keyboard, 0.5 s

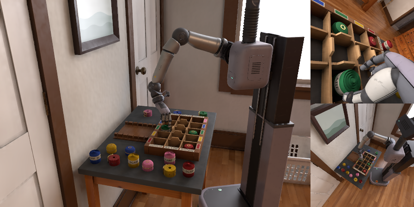R 44 603 1272, 0 100 0, 48 0 -88, 36, tips 13 6 105, 13 73 105, 5 37 54, -9 35 49. Base. Camera 679, -1 36 93, 100 2 0

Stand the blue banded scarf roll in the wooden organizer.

> a67 r14 w23 e24 middle 0 0 4 ring 0 -1 3
